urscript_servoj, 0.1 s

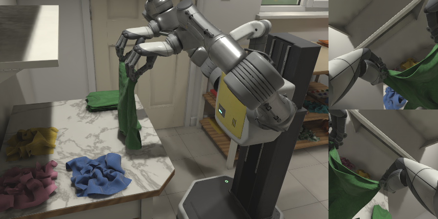R joints 114 71 -62 119 -109 89 -105, 541 -133 1091, 43 0 -90, 90 -1 43, 0, tips 19 52 131, 20 61 136, 6 56 133, -11 53 131. L joints 118 59 -65 114 -111 93 -100, 546 57 1097, 44 -1 -90, -90 0 -44, 0, tips 19 -50 130, 26 -64 135, 6 -58 134, -11 -57 131. Torso joints 475. Base. Camera 742 901 1457, -30 -82 -49, -95 31 5
servoj([1.9878, 1.2341, -1.0851, 2.0837, -1.8982, 1.5602, -1.8358]) # right
rq_move(255) # right
set_thumb([0.019, 0.052, 0.131]) # right
set_index([0.020, 0.061, 0.136]) # right
set_middle([0.006, 0.056, 0.133]) # right
set_ring([-0.011, 0.053, 0.131]) # right
servoj([2.0627, 1.0290, -1.1261, 1.9918, -1.9334, 1.6151, -1.7433]) # left
rq_move(255) # left
set_thumb([0.019, -0.050, 0.130]) # left
set_index([0.026, -0.064, 0.135]) # left
set_middle([0.006, -0.058, 0.134]) # left
set_ring([-0.011, -0.057, 0.131]) # left
set_torso([0.475])
set_base([0.000, 0.000, 0.0000])

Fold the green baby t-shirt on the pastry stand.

servoj([2.0181, 1.2404, -1.0654, 2.0617, -1.9196, 1.5627, -1.8589]) # right
set_thumb([0.021, 0.073, 0.120]) # right
set_index([0.021, 0.039, 0.127]) # right
set_middle([0.006, 0.051, 0.131]) # right
servoj([2.0968, 1.0345, -1.1140, 1.9748, -1.9505, 1.6221, -1.7657]) # left
set_thumb([0.021, -0.070, 0.121]) # left
set_index([0.022, -0.046, 0.128]) # left
set_middle([0.006, -0.053, 0.131]) # left
set_ring([-0.011, -0.058, 0.131]) # left
set_base([0.000, 0.000, -0.0003])
